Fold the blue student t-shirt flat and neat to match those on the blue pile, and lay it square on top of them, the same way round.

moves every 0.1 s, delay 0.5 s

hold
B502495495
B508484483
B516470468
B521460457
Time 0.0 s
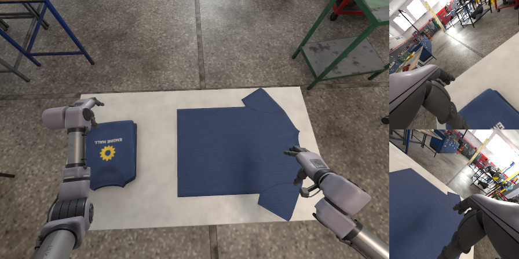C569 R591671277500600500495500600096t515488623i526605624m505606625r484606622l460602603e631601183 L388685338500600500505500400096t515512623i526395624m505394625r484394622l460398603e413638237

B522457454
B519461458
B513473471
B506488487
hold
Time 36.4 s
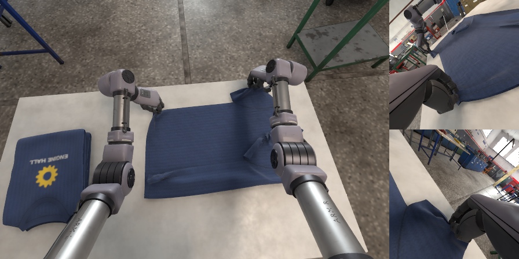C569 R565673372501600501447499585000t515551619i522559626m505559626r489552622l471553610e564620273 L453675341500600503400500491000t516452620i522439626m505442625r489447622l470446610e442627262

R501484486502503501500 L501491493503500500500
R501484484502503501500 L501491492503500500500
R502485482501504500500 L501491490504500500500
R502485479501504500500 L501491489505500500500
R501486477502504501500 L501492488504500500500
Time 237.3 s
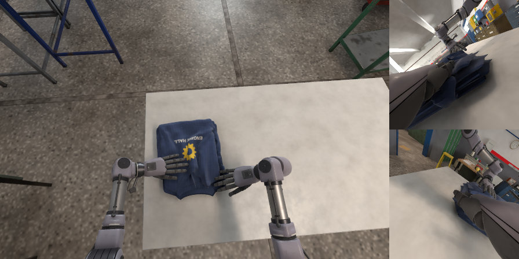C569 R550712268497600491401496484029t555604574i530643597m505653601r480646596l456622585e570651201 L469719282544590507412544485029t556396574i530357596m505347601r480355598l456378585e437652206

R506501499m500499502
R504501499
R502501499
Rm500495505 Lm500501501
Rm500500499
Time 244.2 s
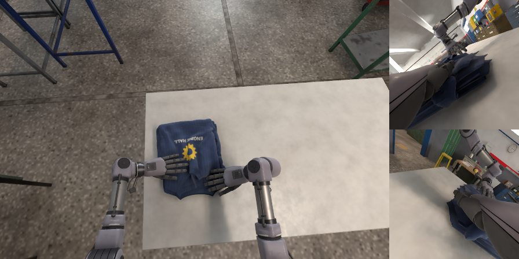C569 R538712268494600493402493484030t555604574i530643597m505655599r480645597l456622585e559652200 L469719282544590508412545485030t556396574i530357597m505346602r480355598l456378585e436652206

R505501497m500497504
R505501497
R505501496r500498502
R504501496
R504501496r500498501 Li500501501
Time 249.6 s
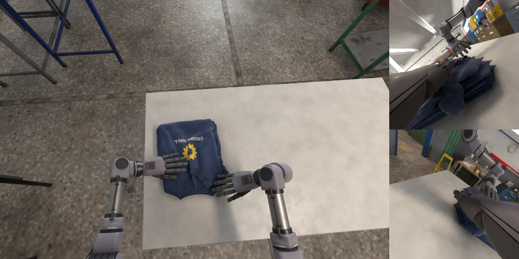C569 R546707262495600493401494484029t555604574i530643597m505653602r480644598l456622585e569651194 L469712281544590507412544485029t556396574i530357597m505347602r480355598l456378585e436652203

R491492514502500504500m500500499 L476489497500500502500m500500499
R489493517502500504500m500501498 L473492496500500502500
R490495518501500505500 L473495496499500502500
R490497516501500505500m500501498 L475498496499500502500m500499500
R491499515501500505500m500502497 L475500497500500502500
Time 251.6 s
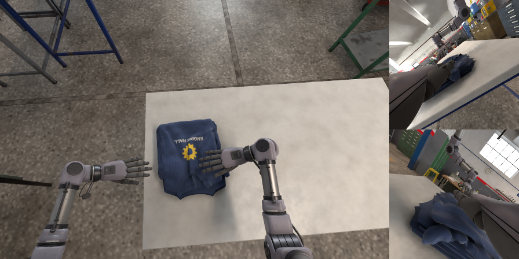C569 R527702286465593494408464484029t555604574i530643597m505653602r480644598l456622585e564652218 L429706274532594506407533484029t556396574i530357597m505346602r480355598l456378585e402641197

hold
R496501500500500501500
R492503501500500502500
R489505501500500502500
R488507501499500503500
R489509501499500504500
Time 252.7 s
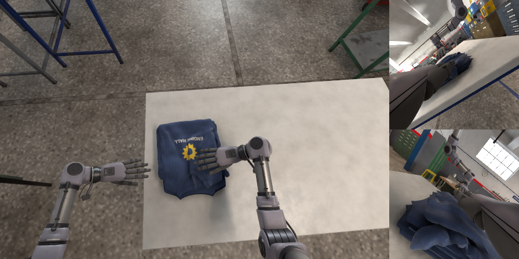C569 R521705288459591493410459485029t555604574i530643597m505653602r480644598l456622585e560652221 L428709274532595505407533484029t556396574i530357597m505346602r480355598l456378585e402641198

R500506500
hold
hold
hold
R500501500
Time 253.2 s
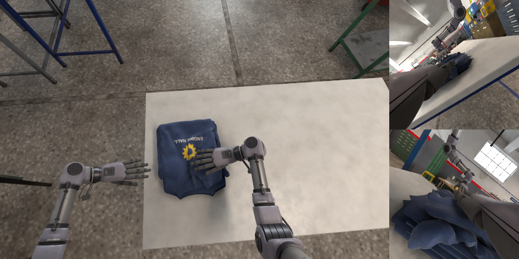C569 R518711288457590493411456485029t555604574i530643597m505653602r480644598l456622585e558652224 L428709274532594505407533484029t556396574i530357597m505346602r480355598l456378585e402641198

R500503500
R500504501
R500504500
R500504500
R500504500
R500504500
R500505500
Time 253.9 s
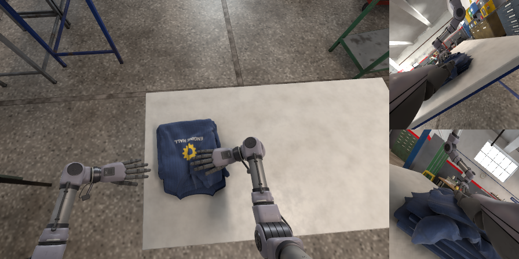C569 R518713288457590493411456485029t555604574i530643597m505653602r480644598l456622585e558652225 L428709274532594505407533484029t556396574i530357597m505346602r480355598l456378585e402641198

R500505500
R500505500
R500505500
R500505500
R501505500i500500501
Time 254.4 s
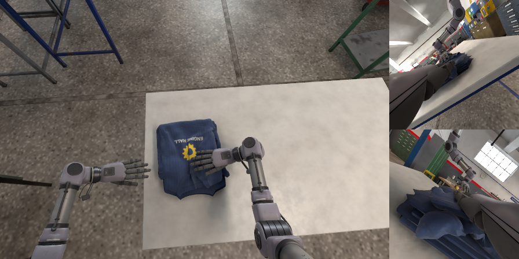C569 R518715289457590493411456485029t555604574i530643597m505654602r480644598l456622585e558652226 L428709274532594505407533484029t556396574i530357597m505346602r480355598l456378585e402641198

R501505500m500498502
R500505499
R500506499m500498503
R500507499m500497504
R500500499500500500500
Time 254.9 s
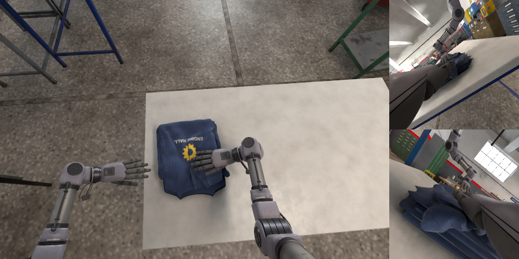C569 R518718289456590493412456485030t555604574i530643596m505655600r480645597l456622585e558651227 L428709274532594505407533484029t556396574i530357597m505346602r480355598l456378585e402641198

R500498499500500499500i500498503
Rm500496505
hold
Ri500499501
hold
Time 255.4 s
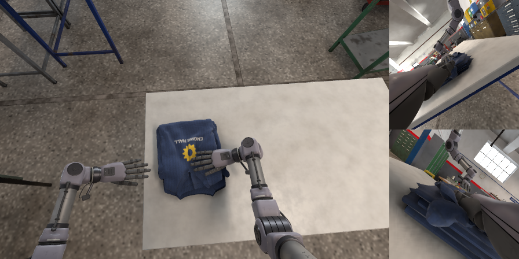C569 R518719289455589493412455485031t555604574i530645595m505655600r480645597l456622585e558651228 L428709274532594506407533484029t556396574i530357597m505346602r480355598l456378585e402641198

Ri500500499
R501502499500499498500 L501501499
Rm500496503r500499501 L502503499
L503504499
L503505499
Ri500501498 L503505499
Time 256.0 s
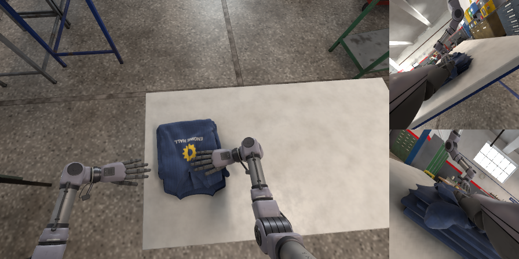C569 R518718289455589493412455485030t555604574i530643597m505654602r480645597l456622585e558651227 L428709274532594505407533484029t556396574i530357597m505346602r480355598l456378585e402641198

Ri500501497m500498503 L504504499
Ri500501496 L504504499
Ri500502495 L504504499
Ri500502494r500501500 L504504500
Ri500501497 L504504500
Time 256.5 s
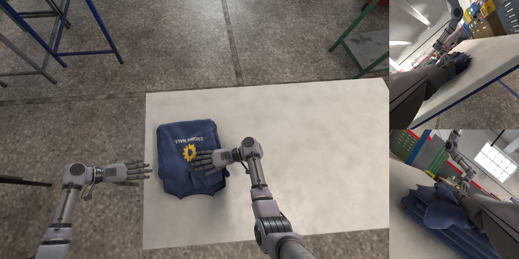C569 R518718289456589493412455485029t555604574i530643597m505653602r480644598l456622585e558651228 L429711273532594506407533484029t556396574i530357597m505346602r480355598l456378585e404642198

Ri500501500 L505503499
Ri500501501r500499501 L505503499
Ri500500502 L504504499
Ri500497505 L504503500
L505503500
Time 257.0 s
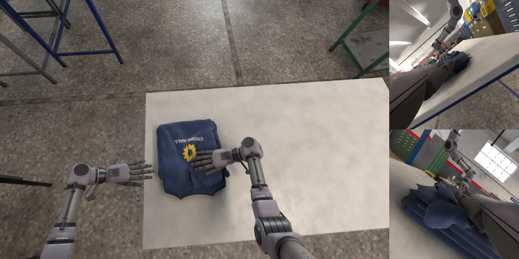C569 R518719289456590493412456485031t555604574i531646591m505654602r480646597l456622585e558651228 L432713273532594505407533484029t556396574i530357597m505346602r480355598l456378585e407643198

Ri500497504 L505503500
Ri500497503 L505503499
Rr500499501 L505502499
L505502500
L506502500
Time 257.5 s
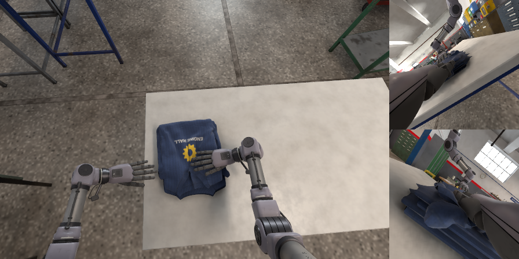C569 R518719289456590493412456485030t555604574i530645595m505654602r480645597l456622585e558651228 L434715273532594505407533484029t556396574i530357597m505346602r480355598l456378585e409645198

Rr500499500 L506501500
L506501500
L505501500
L505501500
Rt499500500 L506500500
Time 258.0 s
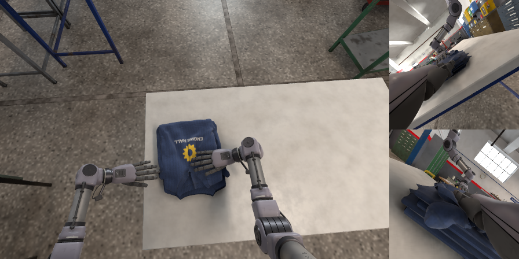C569 R518719289456590493412455485029t555604574i530643597m505653602r480645598l456622585e558651228 L437716273532594506407533484029t556396574i530357597m505346602r480355598l456378585e412646198

L506500500
Rt498500500r500500501 L506500500
Rt498501500 L505499500
Rt497501500 L505497500
Rt496501500 L505497500m500500499
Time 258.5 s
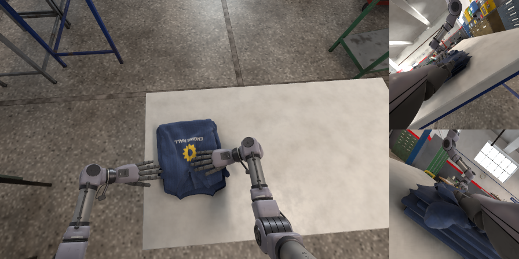C569 R518719289456590493412455485029t555604574i530643597m505653602r480644597l456622585e558651228 L440717274532594506407533484029t556396574i530357597m505346602r480355598l456378585e414647198

Rt498500500i500500501 L505497500
Rt499500500 L504497500m500500499
Rt498501500m500496504 L504497500
hold
Ri499500500 L501499500m500500501
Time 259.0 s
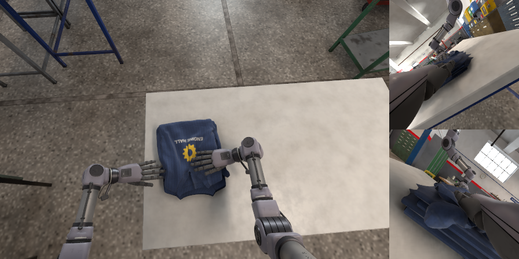C569 R518719289456590493412455485028t552605574i530643597m505653602r480645597l456622585e558651228 L443716274532594506407533484029t556396574i530357597m505346602r480355598l456378585e416647197

Rt500500501m500497503
Rt501500500
Rt501499500i500499501
Rt501500500i500498502
L500501500
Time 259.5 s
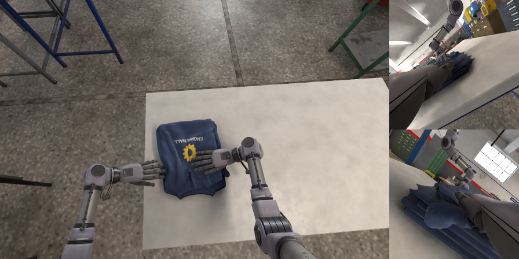C569 R518718289456589493412455485028t550606574i530644596m505653602r480645598l456622585e558651228 L444714274532594505407533484029t556396574i530357597m505346601r480355598l456378585e417648197

Ri500498502 L500503499
L500504499
L500503500
Rt500500499m500498503 L500503500
Rt501499499 L500504500
Rt502499499 L500504500m500500499
Rt502499500m500497504 L500504500
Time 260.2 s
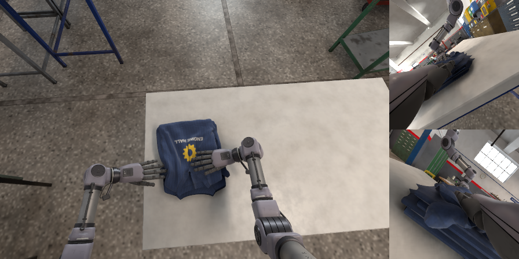C569 R518719289456590493412455485028t552605575i530643597m505653602r480645598l456622585e558651228 L444715274532594505407533484029t556396574i530357597m505347602r480355598l456378585e417648197

Rt501500500 L500504499
Rt498501500i500499501 L500504499
Rt497501500m500498502 L500504499m500501501
Rt500500501m500499501 L500503499
Rt502499501m500498501 L500503500
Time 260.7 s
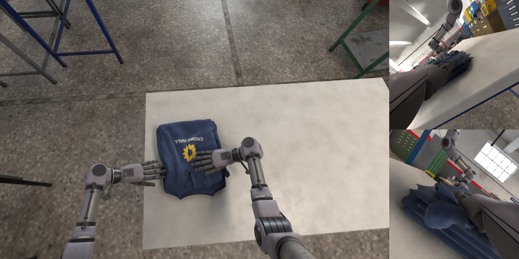C569 R518719289456590493412455485029t553604574i530643597m505654602r480645598l456622585e558651228 L444717274533594506407533484029t556396574i530357597m505347602r480355598l456378585e418648198

Rt504499501m500497503 Lm500502503
R500500500500500500500t503499500 L500500499500500500500
L500499499500500501500m500503504
Rm500497503
Rt501500500 L500501500
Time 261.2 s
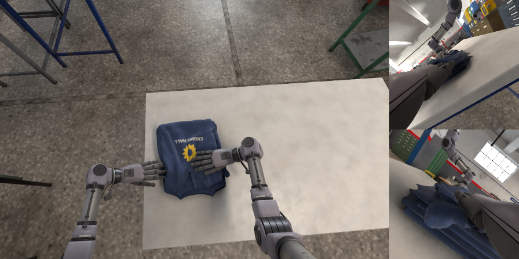C569 R518719289456590493412455485029t553605574i530643597m505654601r480645598l456622585e558651228 L444719274533594506407533484030t556396574i530356596m505345600r480355598l456378585e418648199

Lm500503503
hold
Rt499500500i499500500
Rr500499500 Lm500503504
Rm500498502 L502501500
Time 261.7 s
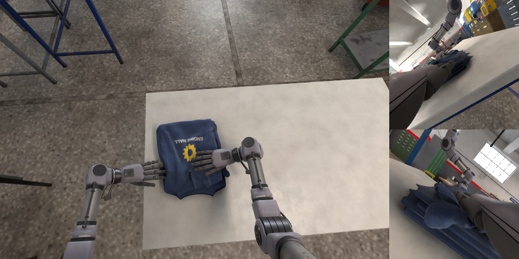C569 R518718289455589493412455485029t557604575i530643597m505653602r480645598l456622585e558651228 L444718274533594506407533484030t556396574i530357597m505346601r480355598l456378585e418648199

L504501500
Rt500501500 L505501500i500501501
L505501500
L506501500
Rm500499502 L506502500
Rr500500501 L506502499m500503503
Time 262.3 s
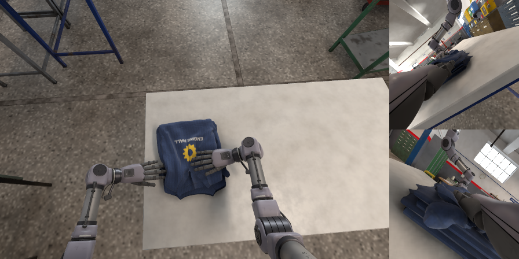C569 R518718289455589493412455485029t556604574i530643597m505653602r480644597l456622585e558651228 L445718274533594506407534484030t556396574i530357597m505346602r480355598l456378585e419648199

L505502499
Rr500501500 L506502500
L506502500
L506502500
L506502499
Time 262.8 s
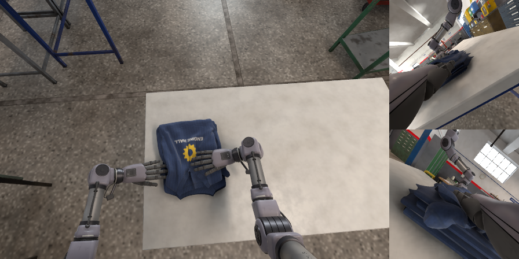C569 R518718289455589493412455485029t556604574i530643597m505654602r480644597l456622585e558651228 L447718274534594506407534484029t556396574i530357597m505347602r480355598l456378585e420649199

Rr500499501 L506502499
L506502500
L505502500
Rm500498502 L505502500
L506502499
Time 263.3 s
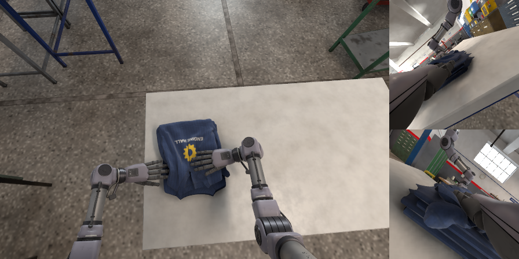C569 R518718289455589493412455485029t556604574i530643597m505654602r480645597l456622585e558651228 L450719274534594506407534484029t556396574i530357597m505347602r480355598l456378585e422650199

Rr500499500 L506502499
Li500500501
hold
Rt499500500
Li500501500m500504504
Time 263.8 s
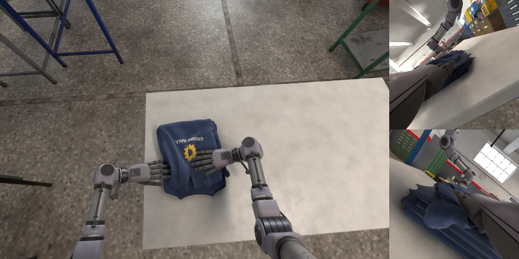C569 R518718289455589493412455485029t556604574i530643597m505653602r480645598l456622585e558651228 L451719275534594506407534484029t556396574i530357597m505346602r480355598l456378585e424650199

hold
hold
Rt501500500i500500501r500501500 L502502499i500501500
Rm500498501 L502501499i500500499
L502499499499501503500i500500499m500503504
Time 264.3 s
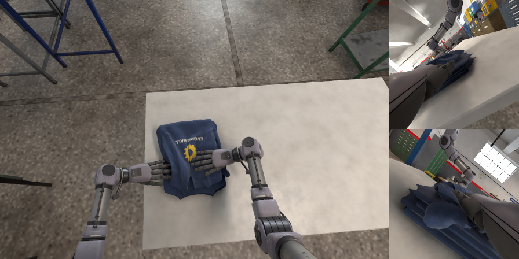C569 R518718289455589493412455485029t555604574i530643597m505653602r480644597l456622585e558651228 L452719275534594506407534484030t556396574i530357597m505346601r480355598l456378585e425650198

L501497500i500500498
L501496500i500500498
Rt501500500m500498502r500499501 L500495499i500500497
Rm500498503 L500494499500500502500i501496492m500500501
L498494500i500498497m500499499
Rt498500500i500499500 L496495500m500499498
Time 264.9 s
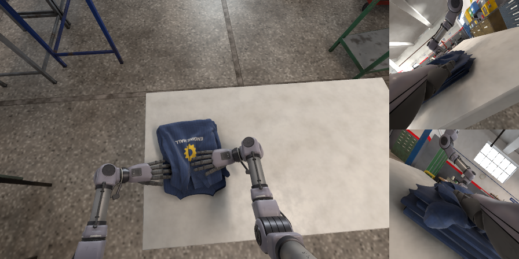C569 R518718289455589493412455485029t556604574i530644597m505653602r480645597l456622585e558651228 L452717275533594505407533485027t556396574i530359600m505348604r480356598l456378585e425650198

Rt499500500m500499502 L492496499i500502503m500498497
L490497498i500500501
Ri500499499 L489498498
Ri500499499m500499501 L490499498
Ri500499498 L490500498
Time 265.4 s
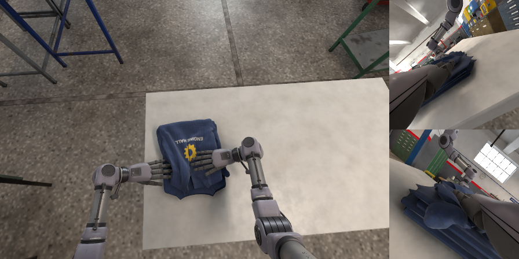C569 R518718289455589493412455485030t557604574i530644597m505653602r480645598l456622585e558651228 L452715275531595505406531485028t556396574i530356596m505349605r480356598l456378585e424650197

L489500498i500499499
Ri500502495 L490499498
Ri500502496 L490499497499500501500
Ri500500499 L491499497i500499499
Ri500499502 L492498497500501501500
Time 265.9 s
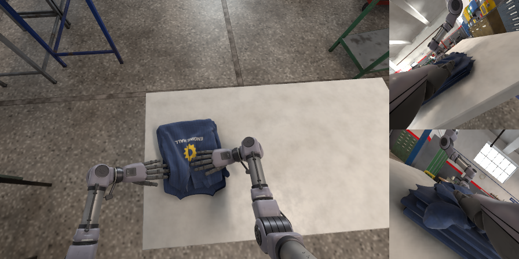C569 R518718289455589493412455485029t555604574i530642598m505653603r480645598l456622585e558651228 L446714274531595505406531485029t556396574i530356597m505347602r480356598l456378585e418648196

Ri500499503 L493497497500501502500
Ri500500502m500499501 L494496497500500502500
Ri500498503 L494495498500500502500
Ri500500501 L494495498
L495496497499500501500
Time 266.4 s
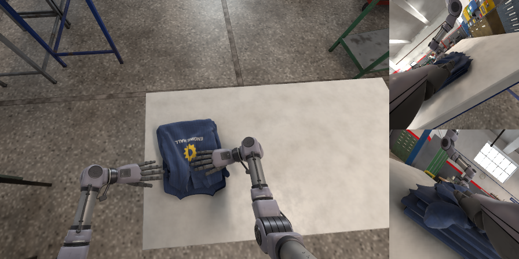C569 R518718289456589493412455485029t555604574i530643595m505653602r480645598l456622585e558651228 L440713272530595505406530485030t556396574i530355595m505347602r480356598l456378585e414646195

Ri500501500 L496496497
L497497498500500501500
hold
Ri500499500
Ri500499501r500500499
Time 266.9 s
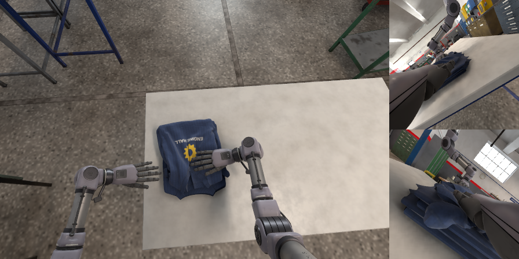C569 R518718289456589493412455485029t555604574i530643597m505653602r480645598l456622585e558651228 L437711271527596504405527485030t556396574i531355595m505347602r480356598l456378585e411645193

hold
hold
Rr500500501
Rr500500501
Ri500499501
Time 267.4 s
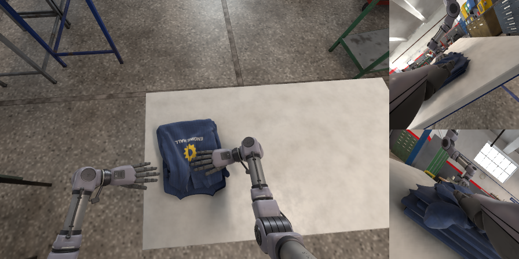C569 R518718289456589493412455485030t555604574i530643597m505653602r480645598l456622585e558651228 L436710270526597504405526485030t556396574i531355595m505347602r480356598l456378585e410644193

hold
hold
hold
hold
Rr500499501
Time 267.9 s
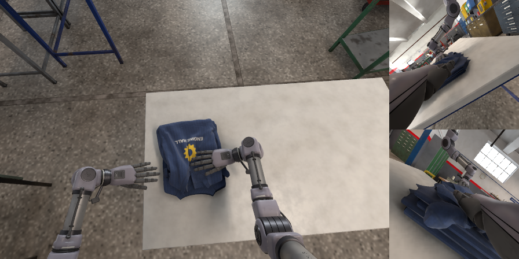C569 R518718289456589493412455485030t555604574i530643597m505654602r480645597l456622585e558651228 L436710270526597504405526485030t556396574i531355595m505347602r480356598l456378585e410644193

hold
hold
Ri500499500
hold
hold
hold
Ri500499501
hold
hold
Ri500499502
hold
Ri500500501m499498502
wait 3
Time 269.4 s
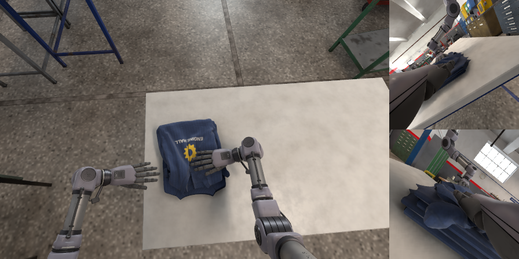C569 R518718289456589493412455485029t555604574i530643597m505654602r480644598l456622585e558651228 L436710270526597504405526485030t556396574i531355595m505347602r480356598l456378585e410644193

Rr500500499 L501496498500500501500
L503492496500499502500
L504490495499499503500
L505490494499500503500
Rr500500501 L507489494500500503500
Rm499499501 L508490493500500503500
L508491493499500503500
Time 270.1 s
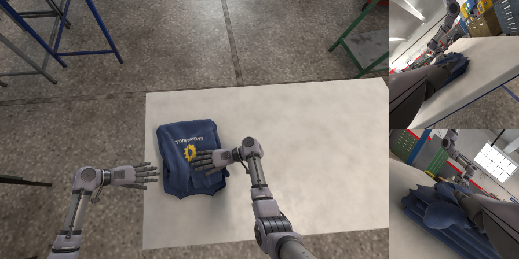C569 R518718289456589493412455485029t555604574i530643597m505653602r480644597l456622585e558651228 L437708270525597504404525485030t556396574i531355595m505347602r480356598l456378585e409644191

Ri499500500 L510492492499499504500
L512493491498500504500
L515494490498500504500
Rm499499502 L518495490497500504500
Rm499499502 L519496489497500504500
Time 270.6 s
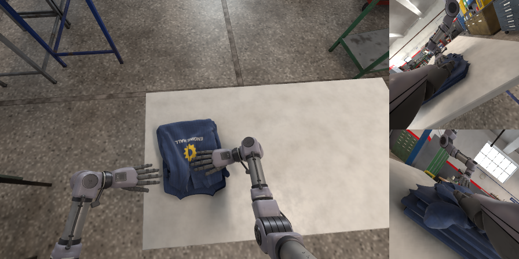C569 R518718289456589493412455485029t555604574i530643597m505653602r480645597l456622585e558651228 L440703267519598503403519484030t556396574i531355595m505347602r480356598l456378585e411643186

Rm499499502 L518496491497500504500
Rm499498502 L516497492497500504500
Rm499498502 L512499493498500503500
Rm499499501 L509502495498501502500
Rm499499501 L505506496499501502500
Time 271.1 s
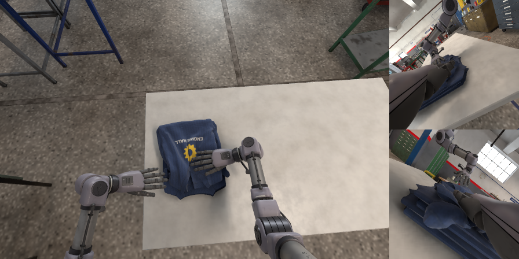C569 R518718289456589493412455485030t555604574i530643597m505654602r480645597l456622585e558651228 L449699261511599499402510483030t556396574i531355595m505347602r480356598l456378585e424647181

L504510498
Rm499498502 L503513497
Rm499498502 L502514498
Rm499498502 L501514499
L501512499
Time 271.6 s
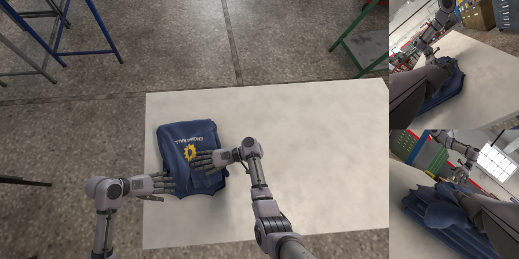C569 R518718289456589493412455485030t555604574i530643597m505654602r480645597l456622585e558651228 L454699258506600495402505483030t556396574i531355595m505347602r480356598l456378585e438649180

L500507500
hold
Rm499499501 L500500500
Rm499499501
hold
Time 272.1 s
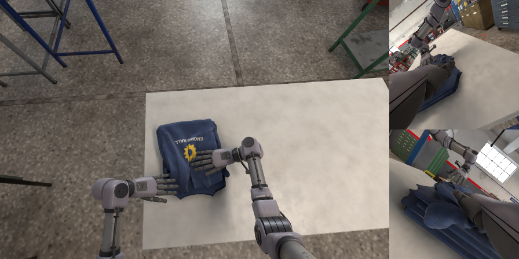C569 R518718289456589493412455485029t555604574i530643597m505653602r480645597l456622585e558651228 L455707257505600496401504483030t556396574i531355595m505347602r480356598l456378585e441649180

Rm499499502 L500501499
Rm499499502r500499501 L500503499
Rm499498502 L500504500
Rm499498502 L500504500
Rm499498501 L500504500500500499500
Rm499499501 L501504499
Rm499499502 L500504500
